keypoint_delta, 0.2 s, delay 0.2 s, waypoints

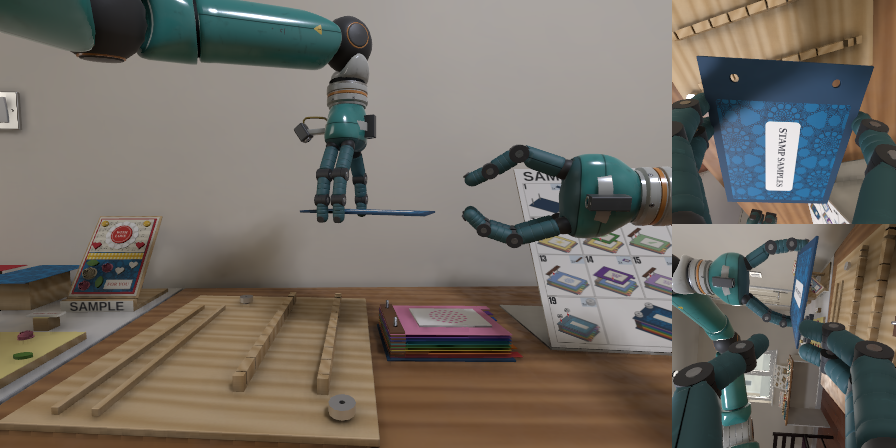R 172 -2 401, -92 0 40, 7 99 15, 26, tips 0 -22 145, 12 21 147, -12 21 146. L 18 15 493, 1 100 0, 37 -1 93, 118, tips 0 67 147, 12 -67 148, -12 -68 148. Base. Head 36 4. Camera 212, 0 8 100, 100 0 0

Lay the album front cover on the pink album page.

R531501486496507491504491511t500500500i500500500m500500500 L562565507468502491529499505t500469503i500525504m500525504 B500500500
